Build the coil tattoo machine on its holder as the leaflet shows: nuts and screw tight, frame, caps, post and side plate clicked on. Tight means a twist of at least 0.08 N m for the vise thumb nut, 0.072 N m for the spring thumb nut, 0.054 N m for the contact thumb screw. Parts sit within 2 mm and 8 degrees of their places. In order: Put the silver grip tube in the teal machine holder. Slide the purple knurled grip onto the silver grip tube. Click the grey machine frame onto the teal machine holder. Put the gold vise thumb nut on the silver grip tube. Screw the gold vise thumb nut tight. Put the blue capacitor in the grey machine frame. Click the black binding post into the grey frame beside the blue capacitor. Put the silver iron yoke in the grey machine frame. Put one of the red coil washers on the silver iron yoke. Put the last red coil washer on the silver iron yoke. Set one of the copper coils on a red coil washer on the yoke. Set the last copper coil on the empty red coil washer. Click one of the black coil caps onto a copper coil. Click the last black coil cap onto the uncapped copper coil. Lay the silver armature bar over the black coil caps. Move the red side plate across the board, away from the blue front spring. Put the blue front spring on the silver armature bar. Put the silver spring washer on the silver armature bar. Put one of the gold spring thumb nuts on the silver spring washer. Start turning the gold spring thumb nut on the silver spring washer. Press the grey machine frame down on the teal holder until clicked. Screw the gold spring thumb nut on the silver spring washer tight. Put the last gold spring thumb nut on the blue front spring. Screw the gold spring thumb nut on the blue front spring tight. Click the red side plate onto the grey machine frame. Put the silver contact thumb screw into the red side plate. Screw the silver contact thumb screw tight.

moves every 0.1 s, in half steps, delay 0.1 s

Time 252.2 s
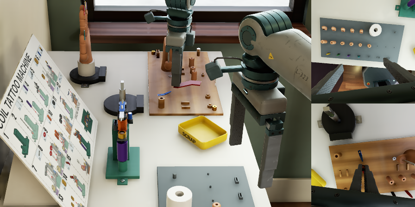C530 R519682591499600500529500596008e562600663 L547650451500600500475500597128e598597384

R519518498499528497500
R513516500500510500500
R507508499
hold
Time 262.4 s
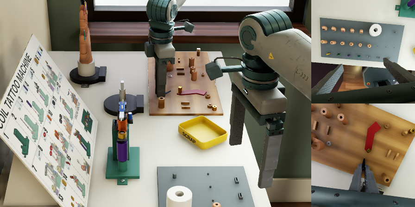C530 R507690589500600500523500403009e554597656 L547650451500600500475500597128e598597384

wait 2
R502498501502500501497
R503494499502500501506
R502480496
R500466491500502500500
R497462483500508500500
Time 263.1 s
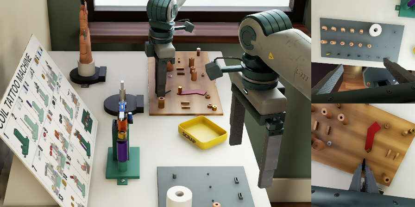C530 R507689589500600500523500403010e554597656 L547651451500600500475500597128e598597384

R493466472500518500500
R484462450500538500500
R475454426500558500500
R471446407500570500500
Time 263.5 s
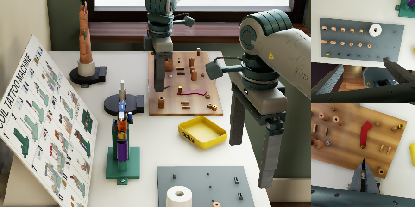C530 R506683584500600500512500401010e551596653 L547650451500600500475500597128e598597384

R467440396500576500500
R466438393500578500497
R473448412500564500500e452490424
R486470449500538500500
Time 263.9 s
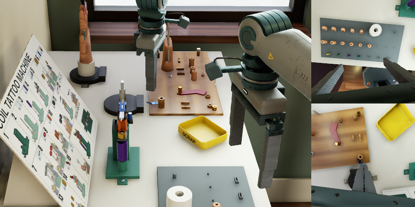C530 R499673567500600500468500405000e542596640 L547651451500600500475500597128e598597384

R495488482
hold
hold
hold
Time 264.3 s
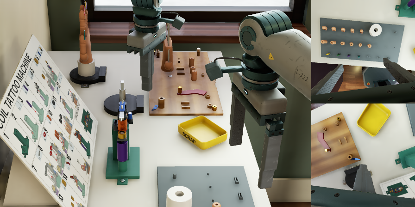C530 R497670560500600500452501412000e538595635 L547651451500600500475500597128e598597384

R504504502500514500500
R506510505500530500500
R509516509500550500500
R511522510500564500500
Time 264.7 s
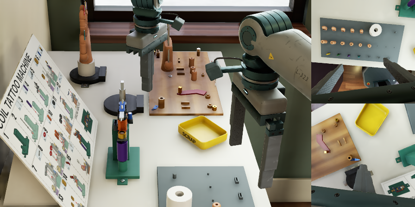C530 R498670561501600500446500416000e539595635 L547651451500600500475500597128e598597384

R511526510500574500500
R510526511500578500518
R512528512500578500500
R512528512502578501500
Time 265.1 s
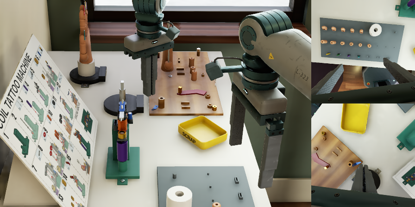C530 R499675562501600500416501446017e540599636 L547651451500600500475500597128e598597384

R512528512502580501500e508516506
R512526512500580500500
R512526512499576502500
R510524511499570502500
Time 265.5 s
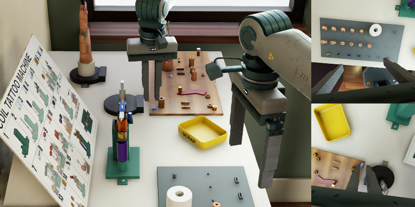C530 R501680565500600500400500492018e542602638 L547651451500600500475500597128e598597384

R509518509500556500500
R508514506500542500500
R505506503500524500500
R502502501
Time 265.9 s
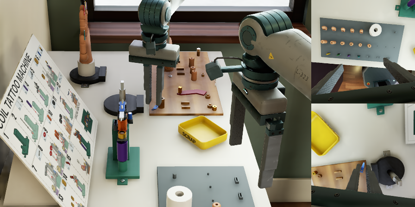C530 R502684566500600500404500529018e544605640 L547650451500600500475500597128e598597384

hold
hold
hold
R503500499
R503504499
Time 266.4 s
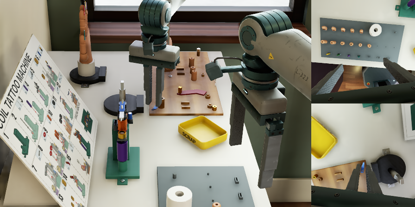C530 R502685566500600500406500534018e544606640 L547651451500600500475500597128e598597384

R503510499500502500500
R504512500
R502512501
R502510501
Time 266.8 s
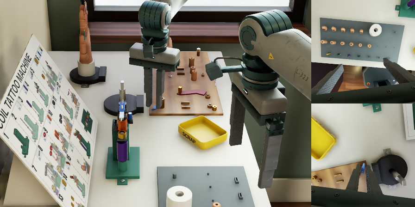C530 R503687566500600500406500534018e545607640 L547651451500600500475500597128e598597384

R500510500
R503510499
R503510499
hold
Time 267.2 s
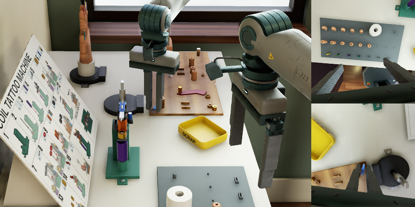C530 R502689566500600500406500534018e545608639 L547651451500600500475500597128e598597384

R502504501
hold
R502502501
hold
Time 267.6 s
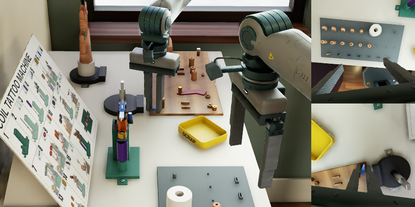C530 R502690566500600500406500534018e545608639 L547651451500600500475500597128e598597384

R502502501
hold
R502498501
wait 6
R503498499500500500497
hold
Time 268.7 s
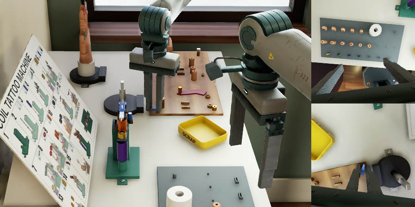C530 R502690566500600500406500534018e545608639 L547651451500600500475500597128e598597384

R503498499500500500497
hold
R502498501500500500497
hold
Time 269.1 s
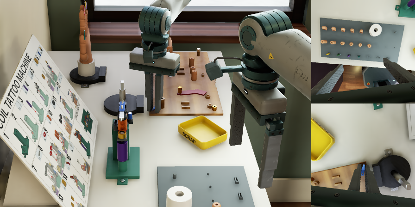C530 R502690566500600500406500534012e545608639 L547651451500600500475500597128e598597384

hold
hold
R500496496502500501495
R498496490502500501495
R496496485
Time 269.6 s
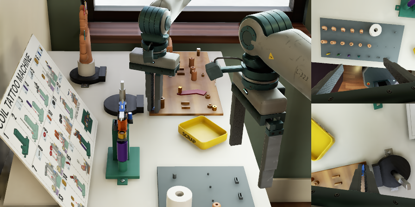C530 R502690566500600500406500534009e545608639 L547650451500600500475500597128e598597384

R496498485
R496498485
R498498486
R498498490
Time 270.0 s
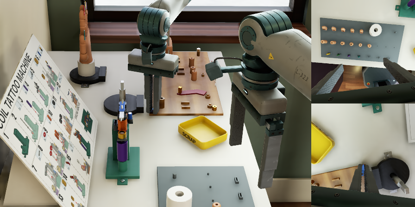C530 R501690564500600501406500534009e543609636 L547651451500600500475500597128e598597384

R500498496499500502510
R501498498500500500509
hold
hold
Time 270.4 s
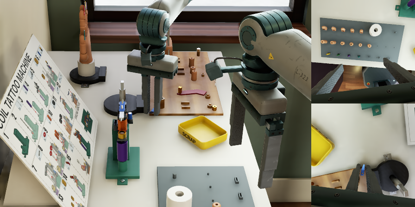C530 R501690563500600501406500534018e543609635 L547651451500600500475500597128e598597384

R502498501
R505498504
R507496510
R507496514
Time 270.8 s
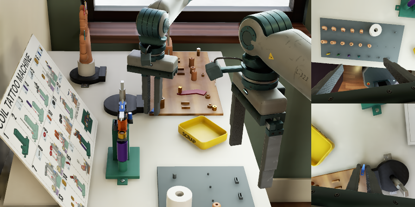C530 R501690563500600501406500534018e543609635 L547651451500600500475500597128e598597384

R507496514
R507498514
R507498512
R507498510
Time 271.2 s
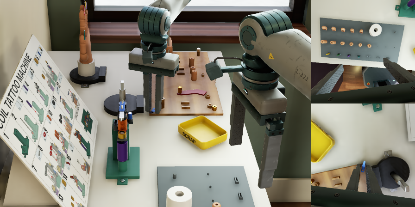C530 R502690565500600501406500534018e544608638 L547650451500600500475500597128e598597384

hold
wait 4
R502500501
hold
hold
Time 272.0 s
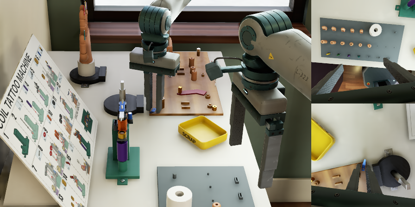C530 R503690566500600501406500534018e545608639 L547651451500600500475500597128e598597384

hold
hold
R502498501499500502497
R502498501499500502496
hold
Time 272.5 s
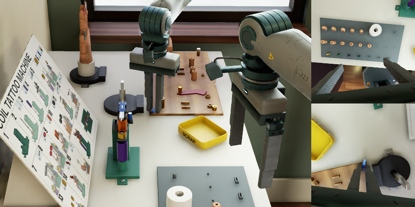C530 R502690566500600500406500534014e545608639 L547651451500600500475500597128e598597384

R503498499500500500497
hold
R503498499500500500497
hold
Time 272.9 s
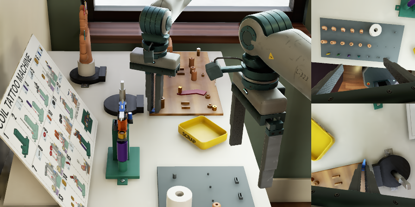C530 R503690566500600500406500534010e545608639 L547651451500600500475500597128e598597384

R502498501
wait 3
R503496499
R502480496
R501464494
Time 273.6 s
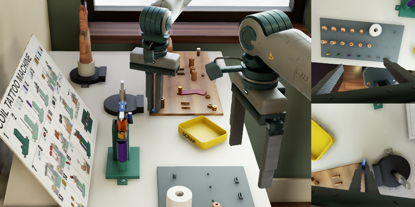C530 R503690566500600500406500534010e545608639 L547651451500600500475500597128e598597384

R498452486
R498450477
R495448460500492500500
R491448445501486498500
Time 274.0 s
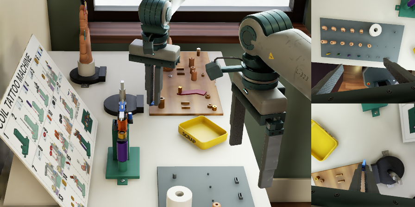C530 R502682564500600500406499534010e544606638 L547650451500600500475500597128e598597384

R486438423500480500500
R482430407500478500500
R480422396500478500500e450466408
R481420394500478500500
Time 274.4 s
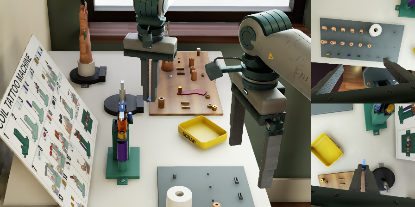C530 R499671550500600500403500523010e537603628 L547651451500600500475500597128e598597384

R481420394500478500500
R479422393500478500500
R479422393500476500500
R477426394499476502500
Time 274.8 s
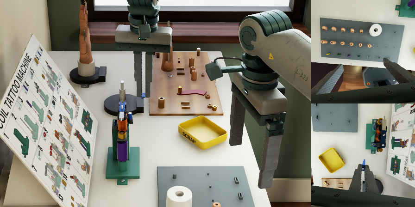C530 R495657531501600500400500509010e529596611 L547651451500600500475500597128e598597384

R464444397499482502500
R452466405499490502500
R450486423
R459500446499498502500
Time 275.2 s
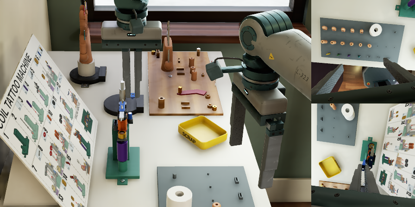C530 R488648512501600500400501499010e525590591 L547651451500600500475500597128e598597384

R475504473
R489502490
hold
hold
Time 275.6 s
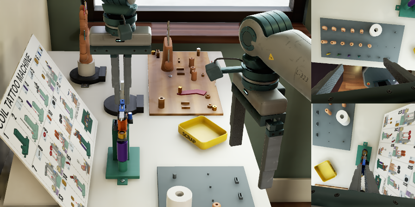C530 R484649507500600500400500498010e525588581 L547651451500600500475500597128e598597384

hold
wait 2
R503500504
hold
hold
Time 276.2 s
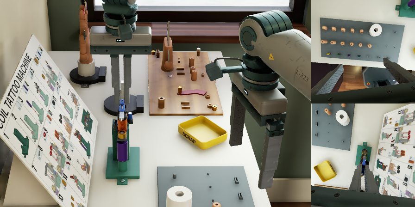C530 R484649507500600500400500498010e525589582 L547651451500600500475500597128e598597384

R501498503
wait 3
R502500501
R502504501
R501506503
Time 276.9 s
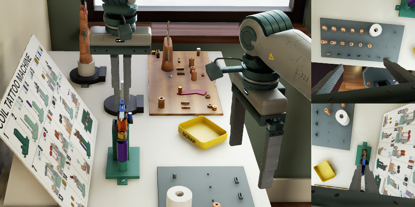C530 R483649507500600500400500498010e525589582 L547651451500600500475500597128e598597384

R501506503
R501504503
hold
hold
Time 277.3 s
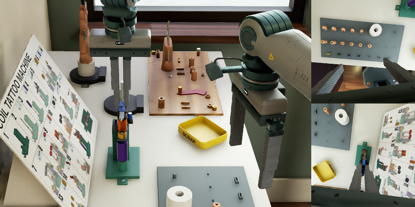C530 R483651507500600500400500498010e525589582 L547651451500600500475500597128e598597384

hold
R504500502
R504502502
R504504502
R502504501
hold
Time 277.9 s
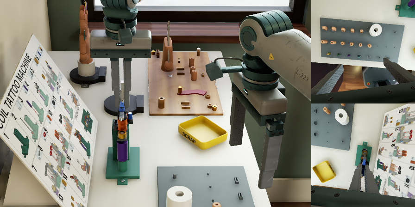C530 R483651507500600500400500498010e525590582 L547651451500600500475500597128e598597384

R502500501
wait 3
R504500502
R504502502
hold
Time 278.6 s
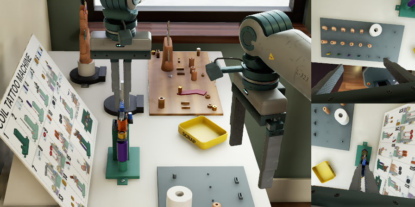C530 R483652507500600500400500498010e525590582 L547651451500600500475500597128e598597384

R501500503
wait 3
R502500501
R502502501
R504506502
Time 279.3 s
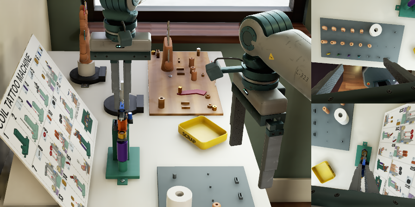C530 R483652507500600500400500498010e525591582 L547651451500600500475500597128e598597384

hold
R503504504
hold
hold
R501500503500500500509
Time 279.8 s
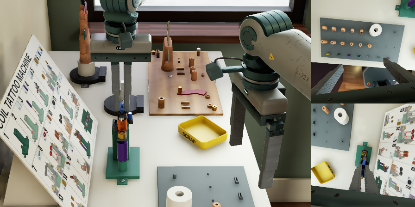C530 R483653507500600500400500498010e525591582 L547651451500600500475500597128e598597384

hold
R502500501
hold
R504494511e498492504
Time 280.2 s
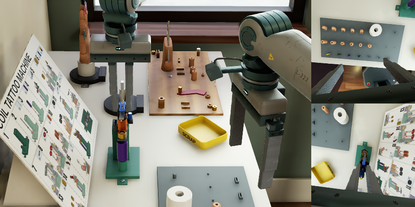C530 R483654507500600500400500498019e525591582 L547651451500600500475500597128e598597384

R502486529
R500480551
R501482564
R504488572
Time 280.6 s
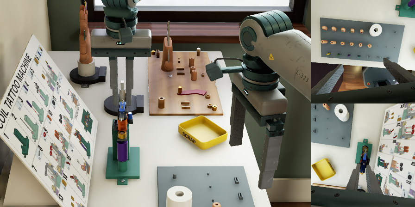C530 R483652512500600500400500498019e525590586 L547651451500600500475500597128e598597384

R507494574
R513500577504502502500
R516508578507508508500
R524516586514512513500
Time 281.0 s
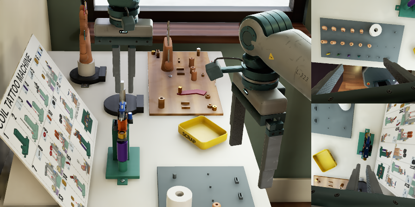C530 R484651525499600501400499499019e526590598 L547651451500600500475500597128e598597384

R529524602518516517500e517506577
R537530615520518518500e521504583
R540532622521518521500
R542532623521518521500
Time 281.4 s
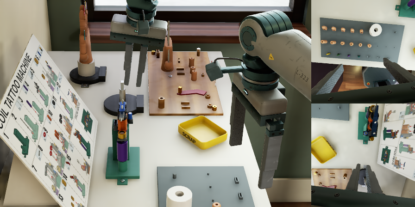C530 R489656544488599512401487508019e529591613 L547651451500600500475500597128e598597384

R542532623521518521500
R540532622522520519540
R542532623522520519540
R542532623522518519527
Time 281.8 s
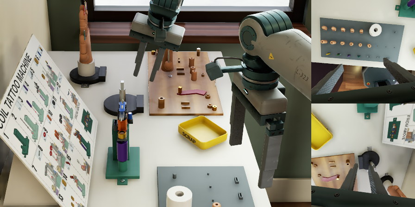C530 R496662566477594526405472517049e535593628 L547650451500600500475500597128e598597384

R542530623521518521500
R542530623521518521500
R542530623521518521500
R544530622521518521500e543512558
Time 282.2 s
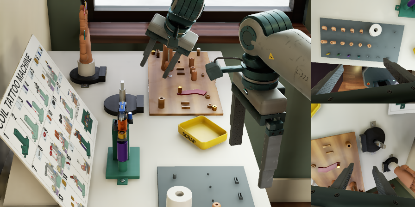C530 R503668588469586541412458523061e542596641 L547650451500600500475500597128e598597384

R544530622521520521500e543510554
R540528616519518520500
R537526606520518518500
R526524585516514514500
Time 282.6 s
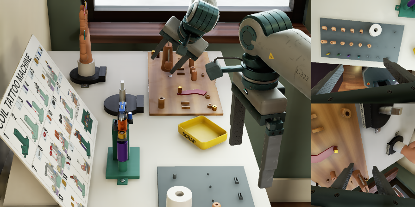C530 R510673609464576554421444526061e551598651 L547650451500600500475500597128e598597384

R512526563
R503520541
R499512522502500501500
hold
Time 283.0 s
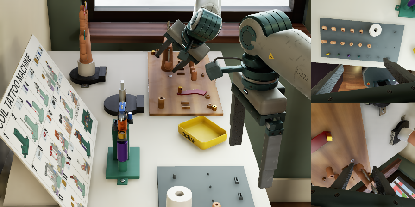C530 R512678620463571560425439527061e556600657 L547651451500600500475500597128e598597384

R502498501
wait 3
R503498499
R504498497
hold
hold
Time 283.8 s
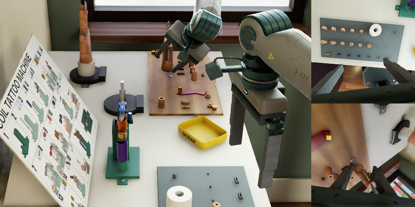C530 R512678621463571560425439526061e556600657 L547650451500600500475500597128e598597384

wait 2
R499500502
R497502505
R497506507
R498506510
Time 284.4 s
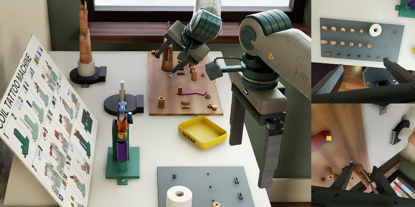C530 R512679621463571560425439526061e556600657 L547650451500600500475500597128e598597384

R496506509
R496506509
R497506507
R498506508
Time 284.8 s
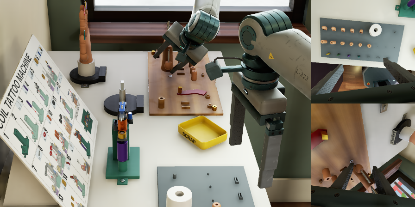C530 R511680622463571560425439526061e557601658 L547650451500600500475500597128e598597384

R498506508
R498504508
R497504505
R498504504
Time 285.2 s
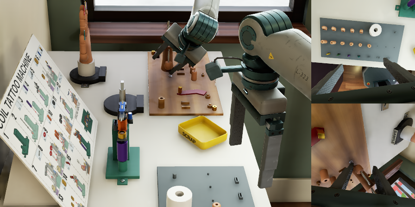C530 R510681624463571560425439526061e558601658 L547651451500600500475500597128e598597384

R499504502
R502504501
hold
R503504499
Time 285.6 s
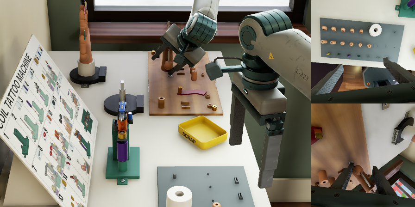C530 R510682625463571560425439526060e558601658 L547650451500600500475500597128e598597384

R503498499
hold
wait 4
R502500496
R503502495
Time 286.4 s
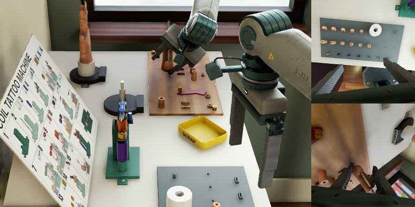C530 R510682625463571560426439526060e558601659 L547651451500600500475500597128e598597384

R502502490
R503502488
R504502486
R503500484
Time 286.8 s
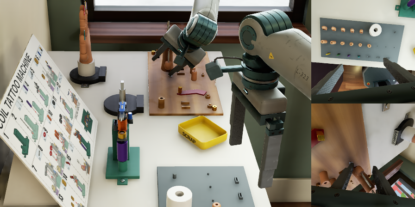C530 R510682623463570561426439526060e557602658 L547650451500600500475500597128e598597385

R503500484
R503500484
R502500486
R502500486
